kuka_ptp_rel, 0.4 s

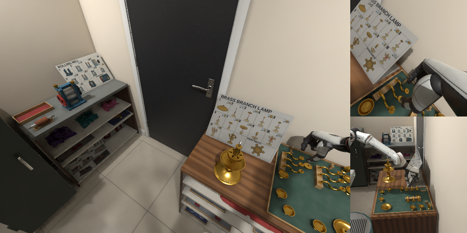R joints 20 39 82 31 44 -80, 766 -133 922, -1 5 -100, 94 35 1, 29, tips 21 31 177, 21 101 178, 9 62 105, -14 57 94, -30 55 84. Torso joints 517. Base. Camera 13 200 1591, 63 40 -67, 53 -85 0

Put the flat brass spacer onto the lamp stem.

PTP_REL {A1 2.32, A2 9.75, A3 -10.53, A4 -1.37, A5 -0.75, A6 1.65}
GRIP(29.1)
